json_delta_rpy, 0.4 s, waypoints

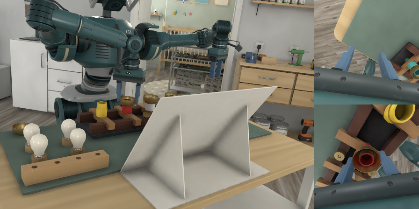R 366 -66 113, 0 0 -100, -70 -71 0, 56. L 362 386 190, 0 0 -100, 34 -94 1, 56. Base. Camera 1290 -630 444, -76 58 -30, 58 81 10

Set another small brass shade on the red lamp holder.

{"right": {"position": {"x": 0.1, "y": 0.0, "z": -0.9}, "rotation": {"roll": 0.1, "pitch": 0.0, "yaw": -0.5}, "grip": 0.64}, "left": {"position": {"x": 0.1, "y": 0.0, "z": -0.1}}, "base": {"forward": -0.1, "left": 0.0, "turn_left": 0.0}}
